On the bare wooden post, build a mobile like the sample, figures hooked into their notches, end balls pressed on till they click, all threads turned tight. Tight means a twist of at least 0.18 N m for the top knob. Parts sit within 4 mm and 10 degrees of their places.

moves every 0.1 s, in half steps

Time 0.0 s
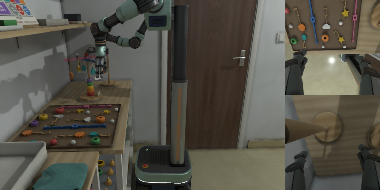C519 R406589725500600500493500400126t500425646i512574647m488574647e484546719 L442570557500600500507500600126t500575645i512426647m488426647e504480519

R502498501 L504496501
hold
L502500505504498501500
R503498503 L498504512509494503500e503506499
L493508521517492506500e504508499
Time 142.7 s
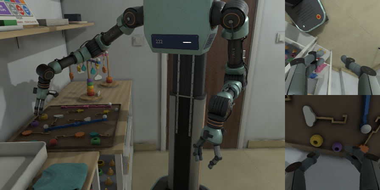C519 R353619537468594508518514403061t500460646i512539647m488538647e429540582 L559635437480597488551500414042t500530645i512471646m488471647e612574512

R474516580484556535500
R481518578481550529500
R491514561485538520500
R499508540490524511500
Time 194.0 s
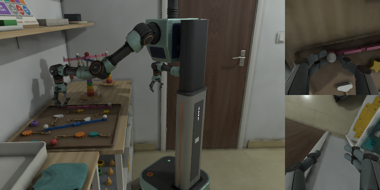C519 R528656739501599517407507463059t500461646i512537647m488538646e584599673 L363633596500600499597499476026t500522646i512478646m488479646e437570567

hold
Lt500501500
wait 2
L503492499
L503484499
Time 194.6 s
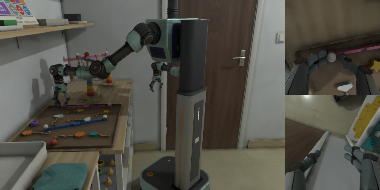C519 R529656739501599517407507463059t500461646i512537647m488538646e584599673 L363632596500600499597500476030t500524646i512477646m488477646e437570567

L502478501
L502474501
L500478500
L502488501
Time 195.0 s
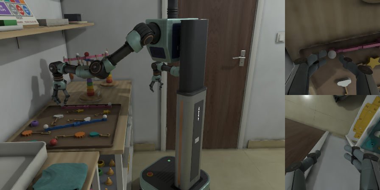C519 R529656739501599517407507463059t500461646i512537647m488538646e584599673 L362628596500600499597500476030t500524646i512477646m488477646e436569566

hold
hold
L503498499
Lt500495500i500505500m500504500
hold
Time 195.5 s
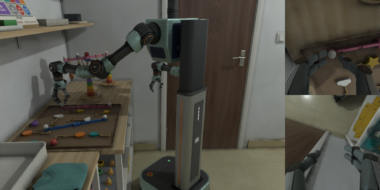C519 R529656739501599517407507463059t500461646i512537647m488538646e584599673 L362628596500600499597500476025t500522646i512479647m488479646e436569566

Lt500495500i500505500
Lt500495500i500505500m500504500
Lt500495500i500505500m500504500
Lt500495500i500505500m500504500
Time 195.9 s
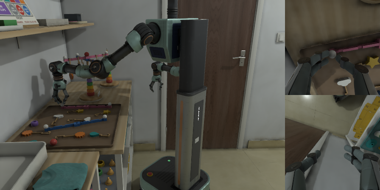C519 R529656739501599517407507463059t500461646i512537647m488538646e584599673 L362628596500600499597500476014t500515646i512485647m488483646e436569566

Lt500495500i500505500m500504500
Lt500496500i500504500m500504500
Li500503500m500504500
Lm500504500
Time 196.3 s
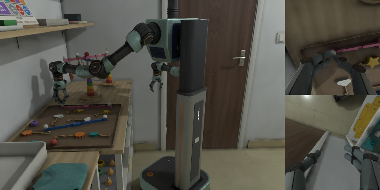C519 R529656739501599517407507463059t500461646i512537647m488538646e584599673 L362628596500600499597500476005t500511646i512490647m488488646e436569566

Lt500497499i500502499m500501500
Lt500492496i500506497m500504498
L504500501t500501500i500501500m500502500
L504508501t500503501i500499501m500501501
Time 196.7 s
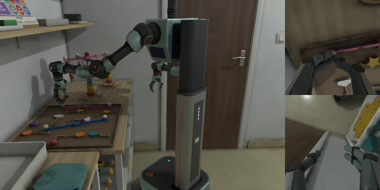C519 R529656739501599517407507463059t500461646i512537647m488538646e584599673 L362628596500600499597500476000t500508644i512493645m488491646e436569567

L504514501t500504502i500497502
L504518499i500498501
L504518499t500502502
L503516499
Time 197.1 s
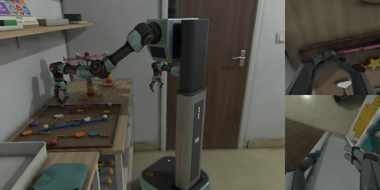C519 R529656739500599517407507463059t500461646i512537647m488538646e584599673 L362629596500600499597500476002t500508644i512490647m488489647e436569567

Lt500504502
Lt500504502m500502499
L503516499
L503514499501500498500t500504503m500502499
L503508499t500505503i500501500
L503502499m500503499
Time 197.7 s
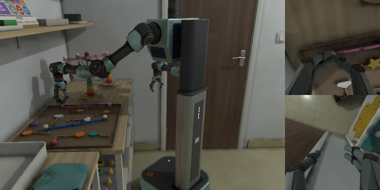C519 R529656739501599517407507463059t500461646i512537647m488538646e584599673 L362629596500600499597500476003t500509645i512490647m488489647e436569568

L503494499
L503490499
hold
L505494498t500498499m500500501
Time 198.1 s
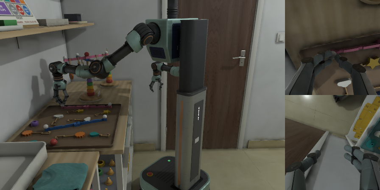C519 R528656739501599517407507463059t500461646i512537647m488538646e584599673 L362628596501600499597499476006t500514647i512491647m488492646e436569567

Lt500497499m500499501
hold
L502492501t500506499i500492500m500492500
L502482501t500515499i500484500m500483500
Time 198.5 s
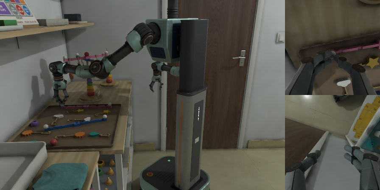C519 R529656739501599517407507463059t500461646i512537647m488538646e584599673 L363628596501600499597499476006t500513646i512489647m488490647e436569567

L498472489499502502500t500519500i500480500m500480500
L492466468498504506500t500514500
L485474435494508511500
L474490404490514518500
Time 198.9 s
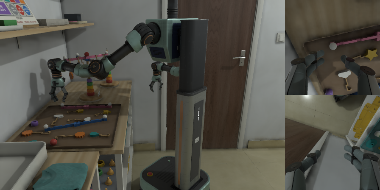C519 R529656739501599517407507463059t500461646i512537647m488538646e584599673 L360622589496600497596503473043t500531646i512471647m488471647e436568560

L466498384486522521500
L463496377482530521500
L465492377478538520500
L465490375474546519500
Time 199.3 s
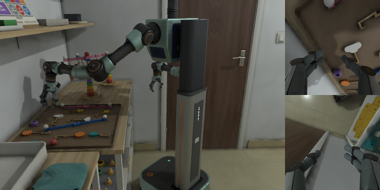C519 R529656739501599517407507463059t500461646i512537647m488538646e584599673 L352622563480597487587511452045t500531646i512469647m488470647e439565543

L468494381469554517500
L473502384464558517500
L481508402466552513500
L490508433475538510500
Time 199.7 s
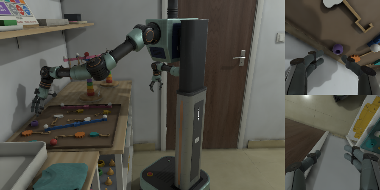C519 R529656739501599517407507463059t500461646i512537647m488538646e584599673 L345623539462589476560504420045t500532646i512469647m488470647e443559528

L495504465485522505500
hold
hold
hold
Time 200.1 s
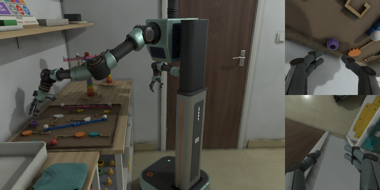C519 R529656739501599517407507463059t500461646i512537647m488538646e584599673 L344623534458587474551500414045t500532646i512469647m488470647e444558526

hold
L503502499
L503508499
L503520499499500502500
